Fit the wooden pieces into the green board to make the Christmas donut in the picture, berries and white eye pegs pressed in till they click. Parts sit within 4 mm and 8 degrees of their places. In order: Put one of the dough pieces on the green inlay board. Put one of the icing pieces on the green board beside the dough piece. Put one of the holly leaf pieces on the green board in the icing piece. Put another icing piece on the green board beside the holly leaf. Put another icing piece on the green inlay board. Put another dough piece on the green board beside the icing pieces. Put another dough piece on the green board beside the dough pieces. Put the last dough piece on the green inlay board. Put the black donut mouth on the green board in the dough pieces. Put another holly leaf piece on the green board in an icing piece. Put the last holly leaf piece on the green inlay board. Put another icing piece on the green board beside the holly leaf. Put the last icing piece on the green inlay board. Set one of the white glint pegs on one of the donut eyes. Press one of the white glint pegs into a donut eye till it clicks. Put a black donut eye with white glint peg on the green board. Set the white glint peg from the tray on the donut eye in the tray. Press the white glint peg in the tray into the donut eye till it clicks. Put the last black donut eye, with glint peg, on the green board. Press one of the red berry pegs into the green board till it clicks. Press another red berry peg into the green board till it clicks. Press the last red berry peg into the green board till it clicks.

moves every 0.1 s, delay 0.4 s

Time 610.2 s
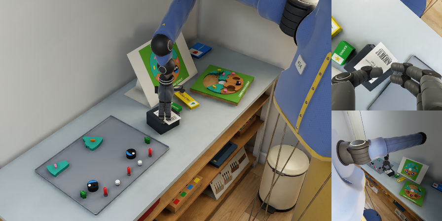C539 R497793601500600500479500402016t500480659i515518660m485518660e533658688

R482522481
R490521489e488510486
R496516495
R500507498
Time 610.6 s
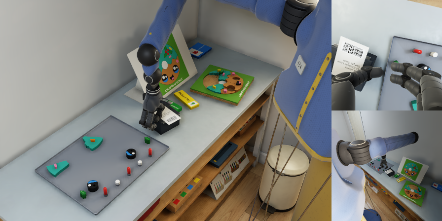C539 R484798589501600500445500417016t500480659i515518660m485518660e520662675

R501502499499500501500
hold
hold
R501498499
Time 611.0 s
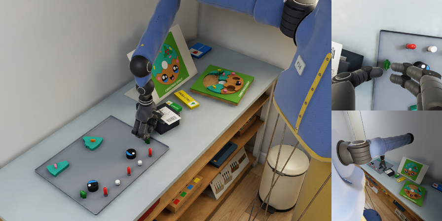C539 R480807585501600500444501417016t500480659i515518660m485518660e516665670

hold
R502498500
R503498500
hold
R502498499
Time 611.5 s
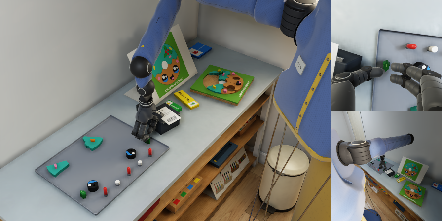C539 R480807585500600499444499417016t500480659i515518660m485518660e516665671

hold
hold
hold
hold
hold
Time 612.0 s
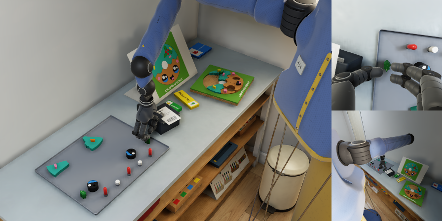C539 R480807585500600499444499417016t500480659i515518660m485518660e516665671

R501504499
R501509499
R502511500500499500500
R502509500
R501507499
R501506499
R501503499
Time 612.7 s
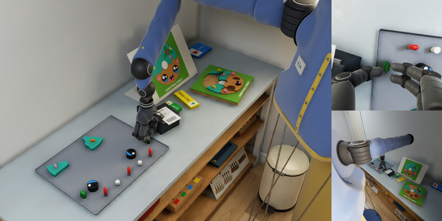C539 R481810585500600499444499417016t500480659i515518660m485518660e516667670

hold
hold
Rt500505500i500495500m500495500
hold
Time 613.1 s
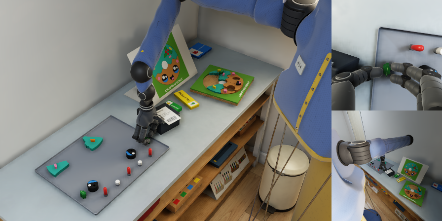C539 R481813585500600499444499417016t500480659i515518660m485518660e516669670

Rt500505500i500495500m500495500
Rt500504500i500495500m500495500
Rt500499500i500500499m500495500
Rt500499499m500495500
Ri500501499m500494499
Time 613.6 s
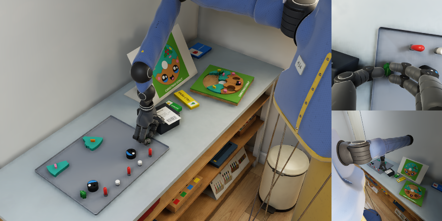C539 R481813585500600499444499417008t500484659i515515660m485514660e516669670

Rt500504498i500498500m500499499
Rt500506497i500496499m500499498
hold
R501497499t500505498
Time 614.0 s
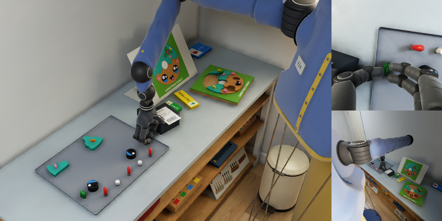C539 R480813585500600499444499417008t500482659i515514659m485511661e516669670

R501494499
R501490499t500504498
R501487499e500493500
R501485499
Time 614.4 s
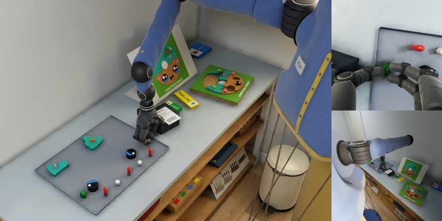C539 R481813585500600499444499417007t500483659i515514660m485512660e516669670

R501485499
R502489500
hold
hold
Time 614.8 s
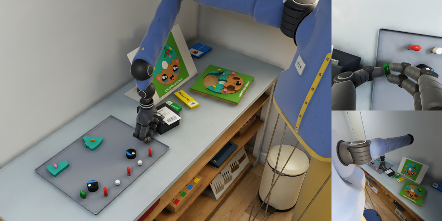C539 R480809585500600499445499417007t500483659i515514660m485512660e516666671

hold
hold
R502490500
R503482502
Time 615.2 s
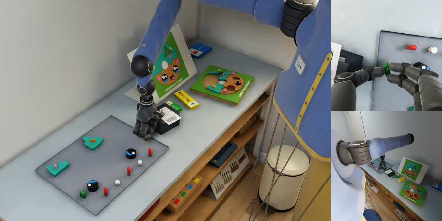C539 R481806585500600499444499417007t500483659i515514660m485512660e517665671

R507473509
R513470517501500500500
R520470529501499500500
R527474540500498500500i500494497e541489539
R533481550500497500500t500505498e552492545
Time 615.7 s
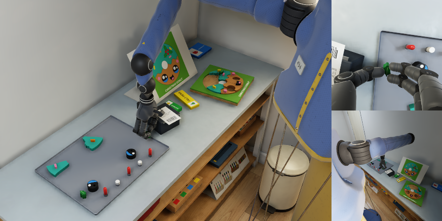C539 R481802586500600499444499417007t500483659i515514660m485512660e519662675

R536487554500496499500m500497499
R538493555501496499500
R538496556501497499500
R538498556501497499500
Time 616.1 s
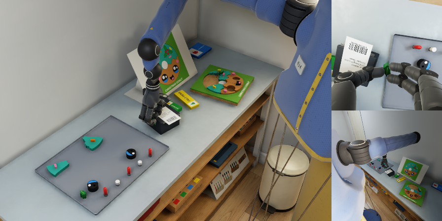C539 R490790600499600499446499416007t500483659i515514660m485512660e536657690

R538498556500497500500
R538499556501497500500
R538499556501497500500
R537498556501497499500
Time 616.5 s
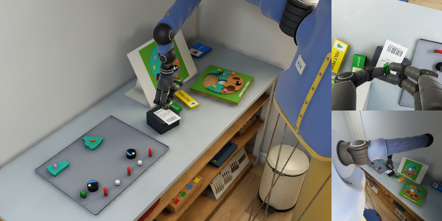C539 R506788624500600499451499413007t500483660i515514660m485512660e565660708

R537498555501497499500e578513514
R536499554501497500500e577513509
R537499555500497500500e576511504
R538499556501497500500e572507500
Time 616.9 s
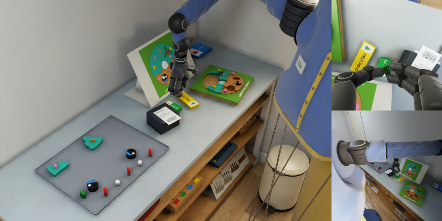C539 R522788648500600499455499411007t500483660i515514660m485511660e598664719

R538499555501497500500e565505496
R537499556501497499500e560504494
R537500556501497500500e556499492
R537504556501496500500e551498491
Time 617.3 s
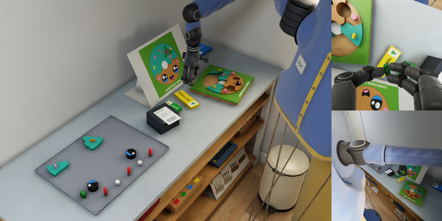C539 R537788671500600498459499409007t500483660i515514660m485511660e630669721

R537507555501496500500e544500490
R533513549501497500500e533502491
R529519543501498500500e521498494
R520524531i500493496m500498499e503486500
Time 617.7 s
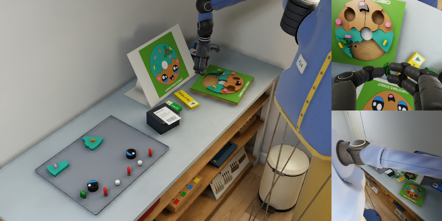C539 R553789695500600499463499407007t500483660i515514660m485511660e655670717

R513525520e493485503
R506521509e493496502
R502515503501500500500e495505501
R501508500e493503502
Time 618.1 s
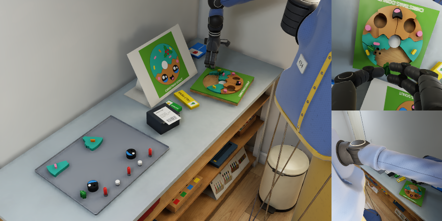C539 R566795715501600498467499405007t500483660i515514660m485511660e665667714

Rt500504498i500494497m500499499
Ri500495497
hold
hold
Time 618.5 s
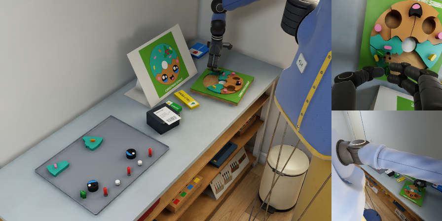C539 R569804720501600499468499405007t500483660i515514660m485511660e664666715

hold
R499499499
R497500498
hold
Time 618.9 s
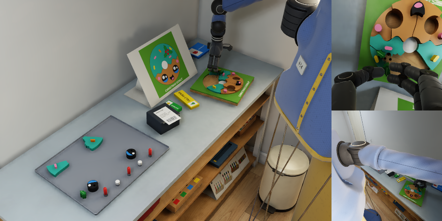C539 R569804719501600499468500405007t500483660i515514660m485511660e664666715

hold
hold
hold
hold
hold
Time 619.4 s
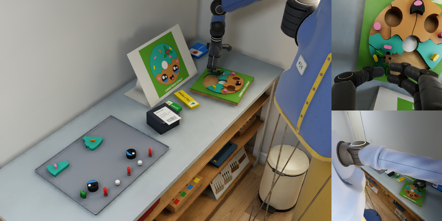C539 R568804719501600499467500405007t500483660i515514660m485511660e663666715

hold
R500501499
R500503498
hold
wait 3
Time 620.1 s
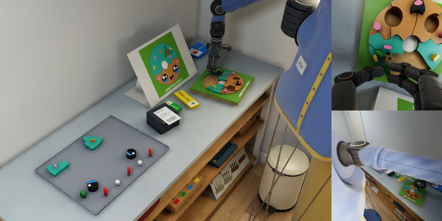C539 R569805719501600499467500405007t500483660i515514660m485511660e662666716

Rm500500501
R501498499
hold
Rt500503498i500497498m500499498
R500499499
hold
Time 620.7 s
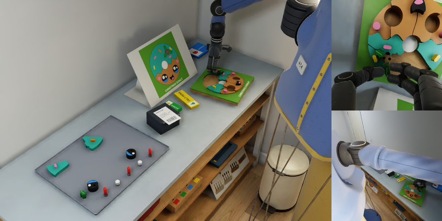C539 R569806719501600499468500405007t500483660i515514660m485512661e663666715

Ri500496498
R500500499t500504498m500498499
R500502499
R499503499
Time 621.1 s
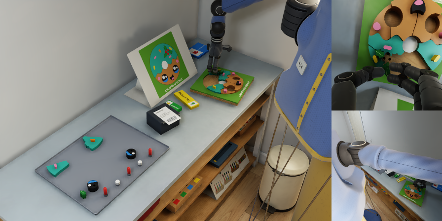C539 R569805719501600499468500405007t500483660i515514660m485512660e663666715

R499502499i500495498
hold
hold
R500499498
hold
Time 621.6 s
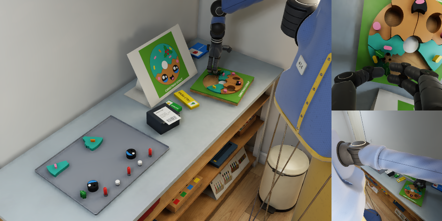C539 R569807719501600499468500405007t500483660i515514660m485512660e662666716

R500499499
hold
R500500499m500499500
R500502499
R500504499
R501505499
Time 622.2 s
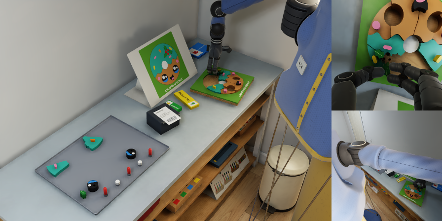C539 R569807719501600499468500405007t500483660i515514660m485512660e662666716

R501504499
R501502500
hold
Rt500504497
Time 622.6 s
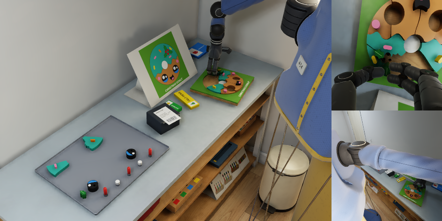C539 R569809719501600499468500405007t500483660i515514660m485512660e661667716

R500500500t500505497i500494497
Rm500498500
hold
Rt500503499i500497499m500499500
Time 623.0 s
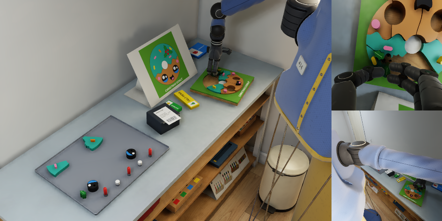C539 R569810719501600499468500405007t500483660i515514660m485512660e661667716

Rt500499500i500499500m500500499
Rt500498500i500501500m500502500
Rt500497500i500503500m500503500
Rt500496500i500505500m500504500
Rt500498500i500503500m500505500
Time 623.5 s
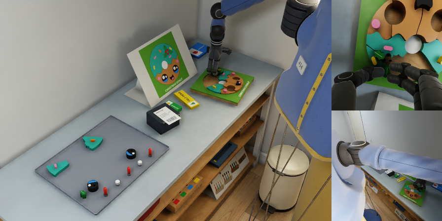C539 R569810719501600499468500405007t500483660i515514660m485512661e661667716

Rt500499499
hold
R500496499t500501499e500503500
R500491499e504503499
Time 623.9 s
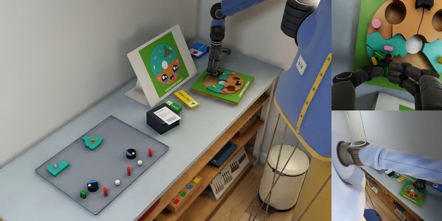C539 R569810719501600499468500405014t500480660i515518660m485515660e661667716

R499484498
R498478495
R492474487
R485472478e493498502
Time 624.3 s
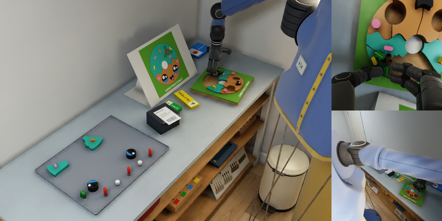C539 R569809719501600499467500405016t500480659i515518660m485518660e662668716

R476474466e482500505
R469480456500501500500e471503507
R465487448500502499500e460505510
R462490446500503500500e452503509
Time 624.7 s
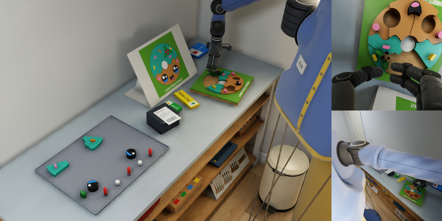C539 R567800716500600499467500405015t500480658i515518660m485518660e663665715

R463496445499503499500e447503509
R462496445499502500500e442500507
R463500444500502500500e438502505
R463498445500502500500e436500502
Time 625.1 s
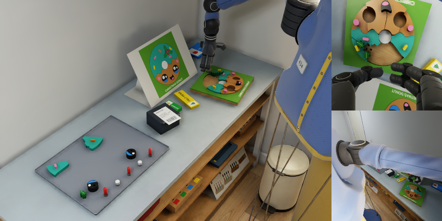C539 R554793698500600500466500406015t500480658i515518660m485518660e649667719

R463498445499502500500e432498498
R464498445499502500500e432496495
R464499444e428496490
R463499444499502500500
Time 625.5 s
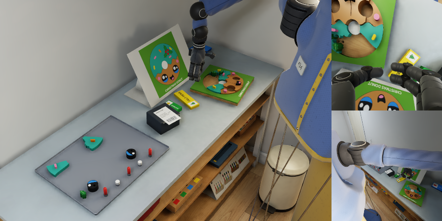C539 R538792675500600500462500407015t500480658i515518660m485518660e622666721

R463498445
R464498445500502501500
R465498446500502501500
R464498445499502500500e433494471
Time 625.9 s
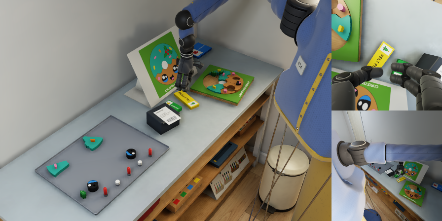C539 R522792653501600500460500408015t500480658i515518660m485518660e591664717

R464498445499502500500
R463498445500502501500
R465499445
R465498446499502500500e447497461
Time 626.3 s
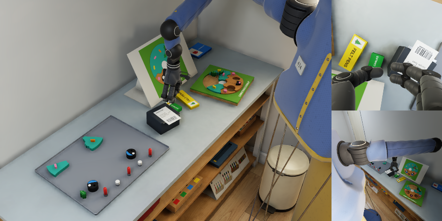C539 R505792630500600500457500410015t500480658i515518660m485518660e561662706

R465498446499502500500
R463497446500502501500
R464498446500502501500
R463498445500502501500e457502451
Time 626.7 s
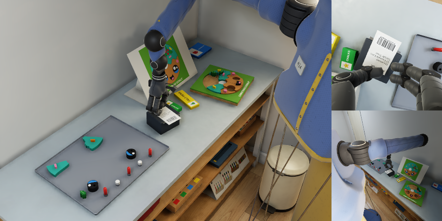C539 R490792607501600500455500411015t500480658i515518660m485518660e535661689

R465499446500502501500e460501450
R464498445500502501500e464503449
R465498446e467504449
R464498445499502501500e470504448
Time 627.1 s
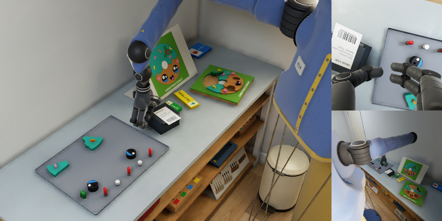C539 R473792585501600500451500413015t500480658i515518660m485518660e514661669

R464498446e472506447
R463497445500502501500e474506443
R464500444500502501500e476509441
R464499445500502501500e480506440
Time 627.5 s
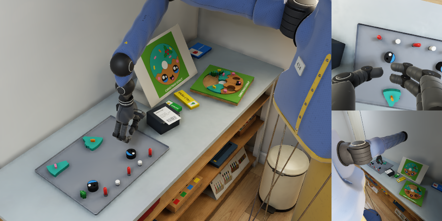C539 R458792562501600500450500414015t500480658i515518660m485518660e500662646

R464501446500502501500e483508439
R464502446500503502500e485508436
R467509449
R469510453499502502500
